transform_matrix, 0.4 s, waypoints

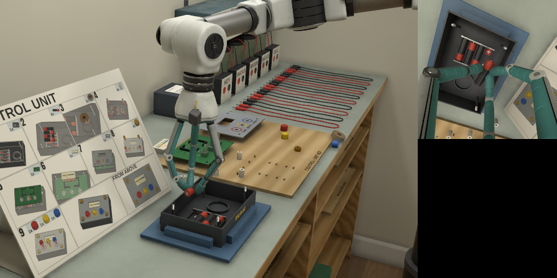R 488 229 87, 0 7 -100, 99 -12 -1, 8, tips 0 -14 199, 6 7 197, -4 7 197. Base. Camera 45 1179 616, 37 -85 -37, -91 -41 5
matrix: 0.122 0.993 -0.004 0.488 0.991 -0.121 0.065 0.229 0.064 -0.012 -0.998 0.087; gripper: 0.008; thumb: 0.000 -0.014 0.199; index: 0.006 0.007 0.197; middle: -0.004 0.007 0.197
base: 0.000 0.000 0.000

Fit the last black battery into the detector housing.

matrix: 0.009 1.000 -0.004 0.490 0.997 -0.008 0.072 0.238 0.072 -0.004 -0.997 0.087; gripper: 0.000; thumb: 0.000 -0.001 0.195; index: -0.002 -0.001 0.193; middle: 0.003 -0.003 0.193
